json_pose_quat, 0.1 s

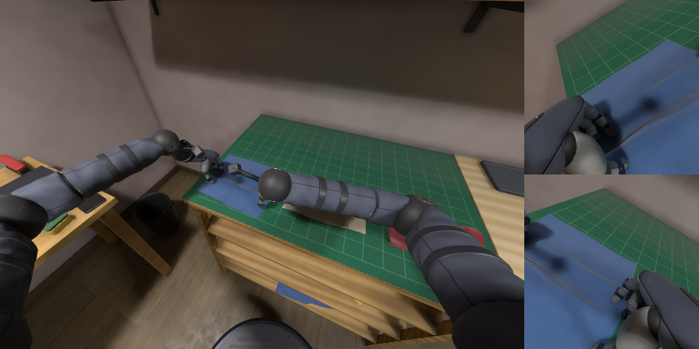R 513 -6 822, 8 21 -97, 94 -33 0, 37, tips 15 11 124, 15 83 125, 6 43 74, -10 40 66, -22 39 59. L 610 170 815, -13 -17 -98, -87 49 3, 19, tips 15 -22 124, 15 -70 125, 6 -44 74, -10 -40 66, -21 -39 60. Base. Head 0 45. Camera 130 0 1305, 71 0 -71, 0 -100 0
{"right": {"position": [0.513, -0.006, 0.822], "rotation": [0.065, -0.811, -0.573, -0.094], "gripper": 0.037, "thumb": [0.015, 0.011, 0.124], "index": [0.015, 0.083, 0.125], "middle": [0.006, 0.043, 0.074], "ring": [-0.010, 0.040, 0.066], "little": [-0.022, 0.039, 0.059]}, "left": {"position": [0.610, 0.170, 0.815], "rotation": [0.100, 0.501, -0.859, 0.039], "gripper": 0.019, "thumb": [0.015, -0.022, 0.124], "index": [0.015, -0.070, 0.125], "middle": [0.006, -0.044, 0.074], "ring": [-0.010, -0.040, 0.066], "little": [-0.021, -0.039, 0.060]}, "base": [0.000, 0.000, 0.000], "head": [0.002, 0.787]}

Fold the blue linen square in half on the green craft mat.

{"right": {"position": [0.514, -0.006, 0.818], "rotation": [0.066, -0.811, -0.573, -0.093], "gripper": 0.038, "thumb": [0.015, 0.010, 0.124], "middle": [0.006, 0.043, 0.073], "little": [-0.021, 0.039, 0.059]}, "left": {"position": [0.611, 0.171, 0.811], "rotation": [0.102, 0.502, -0.858, 0.036], "gripper": 0.023, "index": [0.014, -0.077, 0.126], "middle": [0.007, -0.044, 0.075], "ring": [-0.011, -0.040, 0.066]}, "base": [0.000, 0.000, -0.001], "head": [0.003, 0.787]}
